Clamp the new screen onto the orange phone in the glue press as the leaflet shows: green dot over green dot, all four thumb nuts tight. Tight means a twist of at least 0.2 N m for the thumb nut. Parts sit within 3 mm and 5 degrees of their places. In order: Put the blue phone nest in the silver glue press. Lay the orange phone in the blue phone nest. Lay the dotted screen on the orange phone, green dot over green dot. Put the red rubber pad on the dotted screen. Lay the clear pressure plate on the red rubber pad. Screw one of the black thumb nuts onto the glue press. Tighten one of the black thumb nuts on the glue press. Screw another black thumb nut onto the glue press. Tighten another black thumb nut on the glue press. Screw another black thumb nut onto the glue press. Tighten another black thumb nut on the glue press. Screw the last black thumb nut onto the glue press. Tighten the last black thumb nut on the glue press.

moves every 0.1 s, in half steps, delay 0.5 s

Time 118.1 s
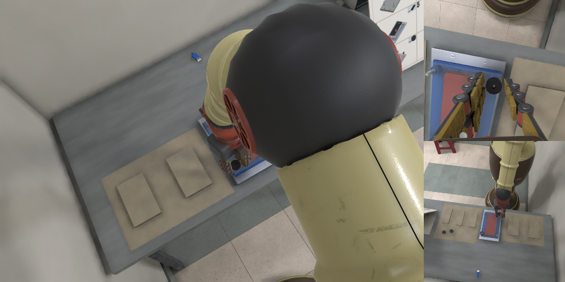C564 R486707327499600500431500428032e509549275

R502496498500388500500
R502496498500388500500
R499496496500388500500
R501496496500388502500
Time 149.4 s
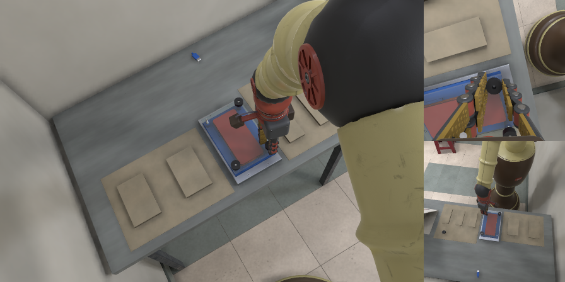C564 R510707339500600501516501401024e522551281

R500496498500550500514
R499496496500526500508
R499496496500512500500
hold
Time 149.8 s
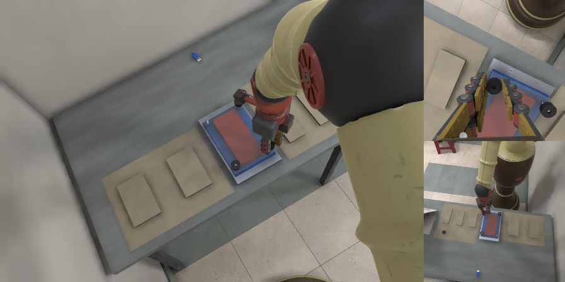C564 R510707339500600501438500422024e522551281

hold
R502496500500500500500
hold
hold
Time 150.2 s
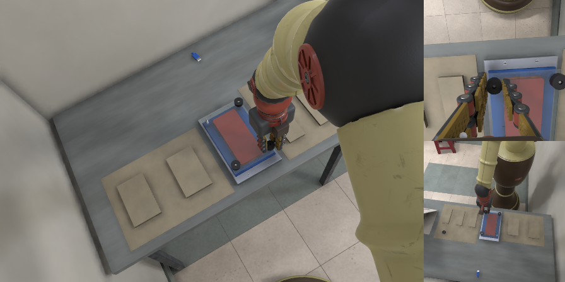C564 R509707339500600501411500455025e522551281

hold
R499498496500466500500
R499498496500432500500
R499496496500408500500
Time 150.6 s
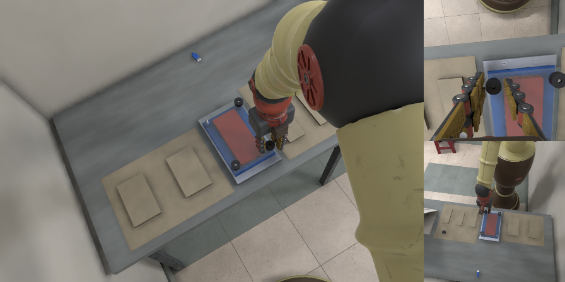C564 R509707339500600501410500457032e522551281

R500496498500396500500
R500496498500390500500
R501496496500388500500
R501496496500388502500
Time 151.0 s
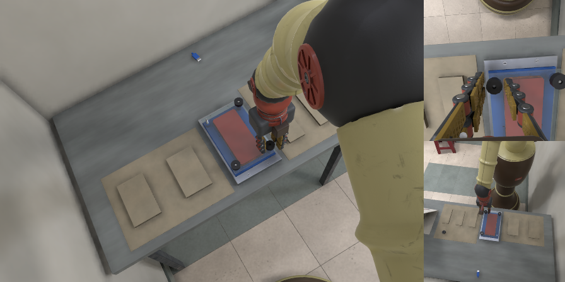C564 R509707339500600500414500448032e522551281

R501496496500388502500
R502496498500390500500
R502496498500390500500
R500498498500388500500
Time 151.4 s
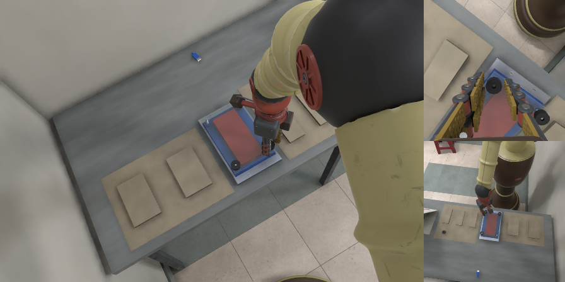C564 R509707339500600500472500404032e522551281

R499498496500388500500
R501496496500388500500
R502496498500388500500
R502496498500390502500
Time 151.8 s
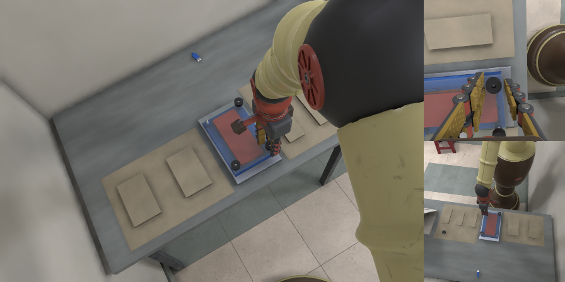C564 R510707339500600500552500415032e522551281

R502496498500390502500
R502496498500388500500
R502496498500388500500
R500496498500388500500
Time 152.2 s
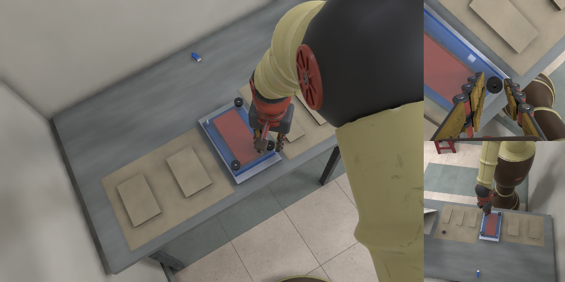C564 R509707339500600500598500482032e522551281

R500496498500388500500
R500498498500388500500
R502498498500390502500
R502496498500390502500
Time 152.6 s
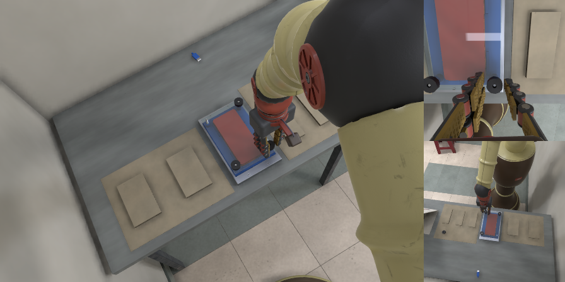C564 R510707339500600500580500560032e522551281

R501496496502388502500
R499496496502388500500
R500496498500394500485
R500496500500420500500
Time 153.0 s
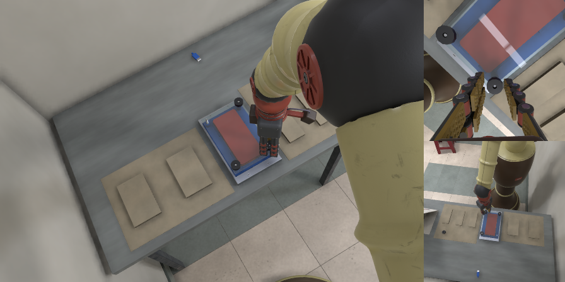C564 R510707339500600500508500600032e522551281

R500498498500458500500
R499498496500510500500
R501496496500556500500
R501496496500588500500
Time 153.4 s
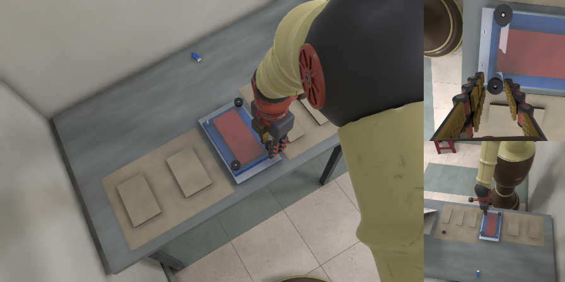C564 R510707339500600500432500573032e522551281

R501496496500604500500
R501496496500610500500
R501496496500612500490
R501496496500612498500
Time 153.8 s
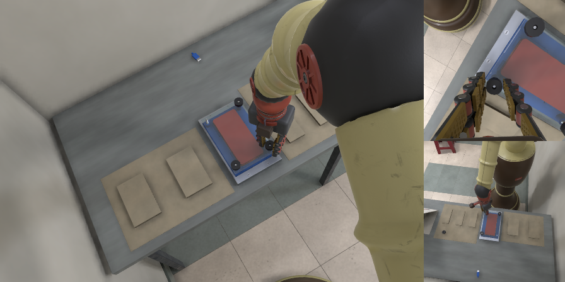C564 R509707339500600500413500548025e522551281

R501496494500610498500
R501496494500610500500
R501496494500612500500
R501496494500612500500
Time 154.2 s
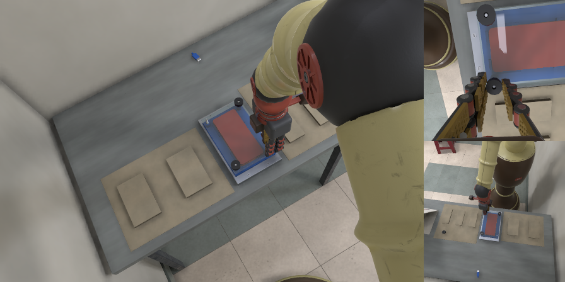C564 R509707339500600500467500594024e522551281

R501496494500612500500
R499496494500612500500
R499496494498610500500
R499496494498610500500
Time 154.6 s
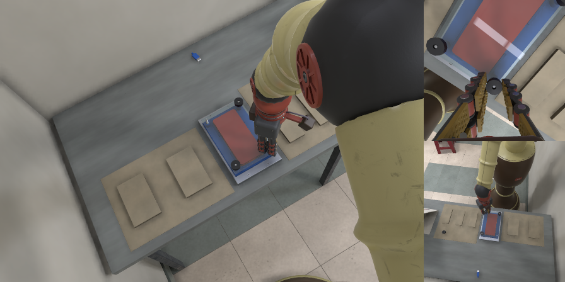C564 R510707340500600501547500588024e522551281

R499496494500612500500
R499496494500612500500
R497496494500610500500
R497496494498610500500
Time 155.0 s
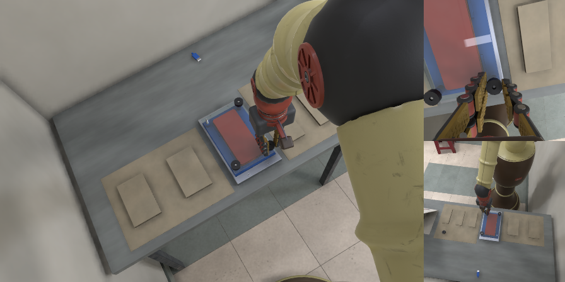C564 R510707340500600501597500524024e522551281

R497496496498612500500
R497496496500612500500
R497496496500612500500
R497496496500610500500
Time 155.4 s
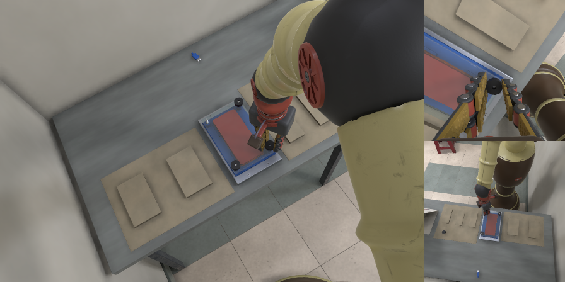C564 R510707339500600501583501444023e522551281

R497496496500610500500
R500496498500612500500
R500496498500606500500
R500496498500580500500
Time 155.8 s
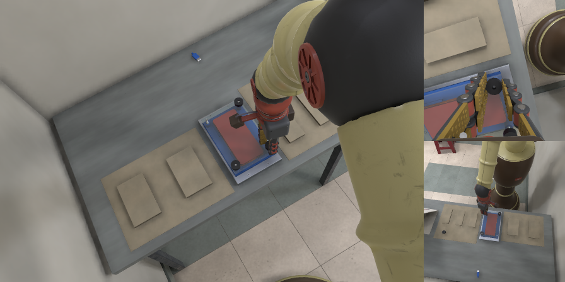C564 R510707339500600501515501401023e522551281

R500494498500550500514
R500494498500526500508
R500494498500512500500
hold
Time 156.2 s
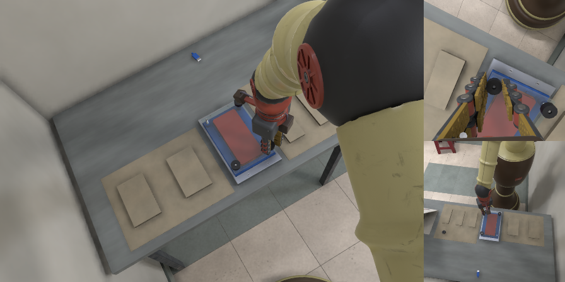C564 R510707339500600501437500422023e522551281

hold
hold
hold
hold
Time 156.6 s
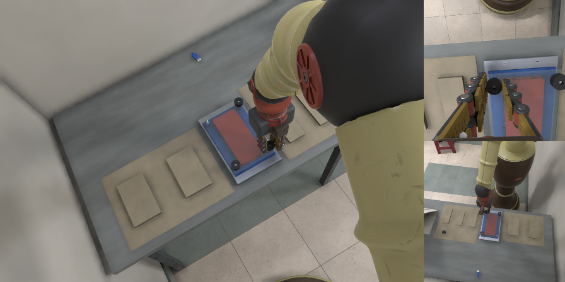C564 R510707339500600500410500456023e522551281

R501498496500468500500
R499498496500432500500
R499496496500408500500
R500496498500394502500
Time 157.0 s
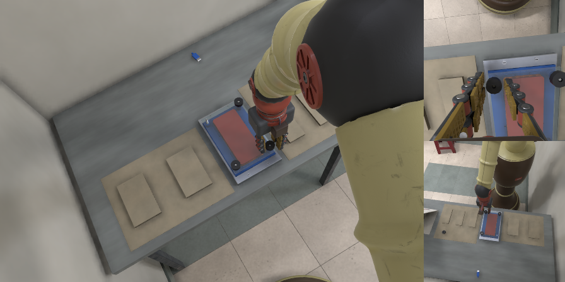C564 R509707339500600500410500457032e522551281

R502496498500390502500
R502498498500388500500
R501496496500388500500
R499496496500388500500
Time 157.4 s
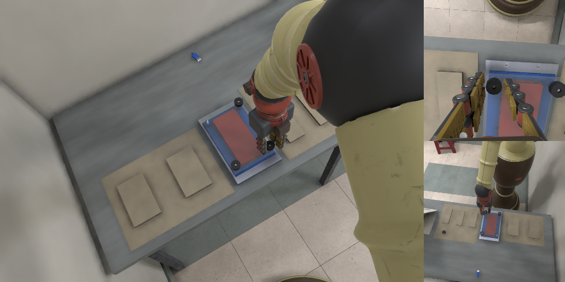C564 R509707339500600500423500437032e522551281

R501496496500388500500
R501498496500388500500
R502496498500390502500
R500496498500390502500
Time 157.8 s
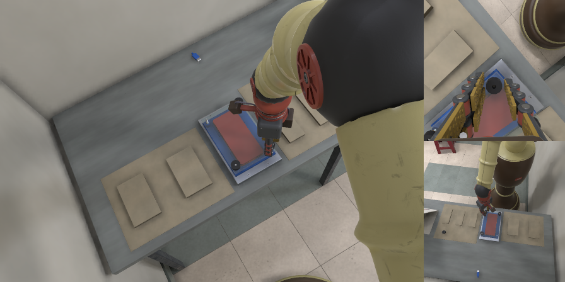C564 R509707339500600500492500400032e522551281

R502496498500388500500
R501496496500388500500
R502496498500388500500
R502496498500388500500
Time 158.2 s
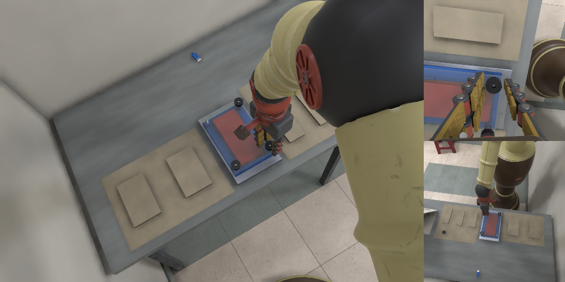C564 R509707339500600500569500428032e522551281

R502498498500388500500
R500498498500390502500
R500496498500390502500
R502496498500388500500
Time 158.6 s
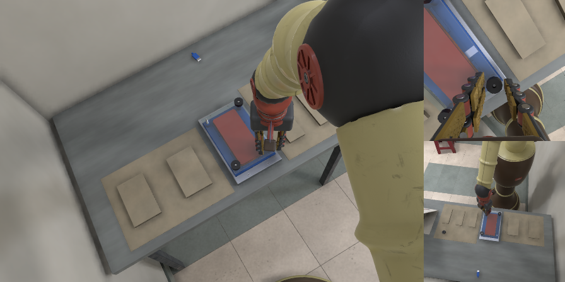C564 R510707339500600500600500502032e522551281

R502496498502388500500
R500496498502388500500
R500496498500388500500
R500496498500388500500
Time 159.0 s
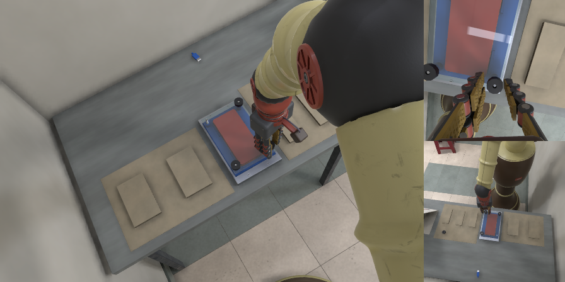C564 R510707339500600500566500575032e522551281

R500498498500390502500
R499496496500394502485
R502496498500420500500
R502496498500456500500
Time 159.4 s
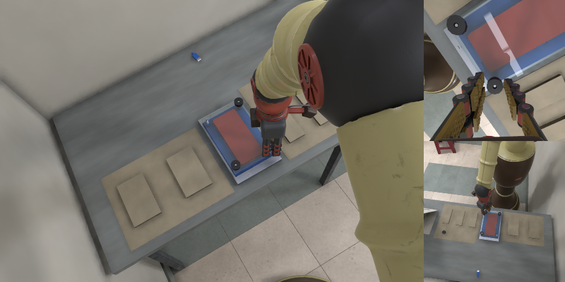C564 R510707339500600500488500599032e522551281

R499498496500510500500
R499496496500556500500
R501496496500588500500
R501496496500606500500
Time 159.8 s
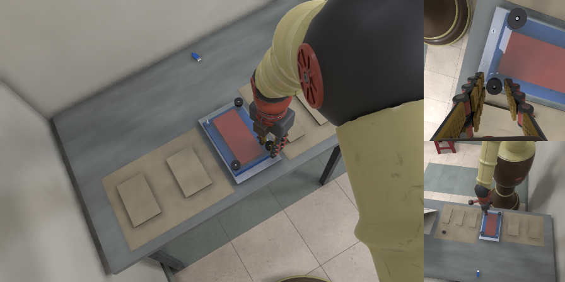C564 R509707339500600500419500559032e522551281

R501496496500610500500
R501496496500610498490
R501496496500612498500
R501496494500612500500
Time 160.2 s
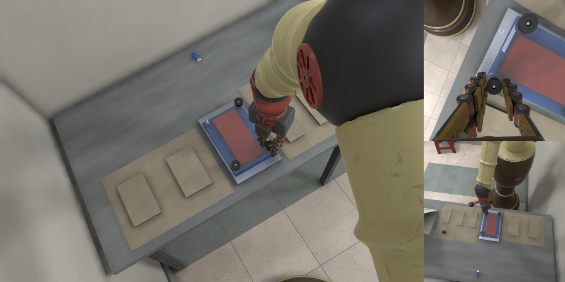C564 R509707339500600500420500559024e522551281

R501496494500612500500
R501496494500612500500
R501496494500610500500
R501496494500610500500
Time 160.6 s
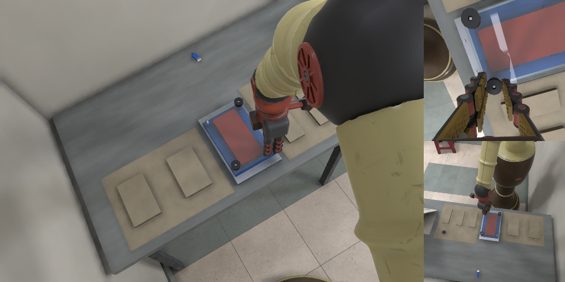C564 R509707340500600500487500599024e522551281

R499496494500612500500
R499496494498612500500
R499496494498610500500
R499496494500610500500
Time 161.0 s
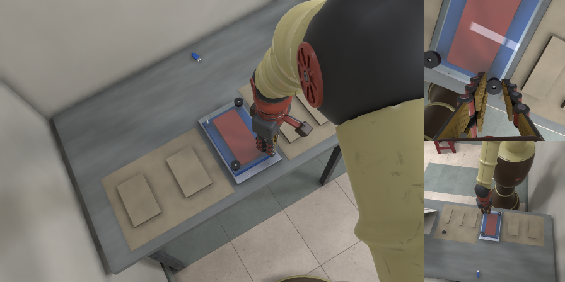C564 R510707340500600501565500576023e522551281

R499496494500612500500
R497496494500612500500
R497496494498612500500
R497496496498612500500
